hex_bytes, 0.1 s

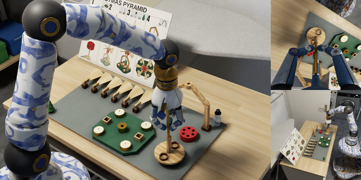R 36 805 853, 0 100 -1, -72 0 69, 11, tips 0 -14 147, 12 7 147, -11 6 147. Base. Camera 959, -5 61 79, 100 8 0

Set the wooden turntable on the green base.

800800800800800800FAC8008107F97EE7FC7FB8137FC7FB800800800
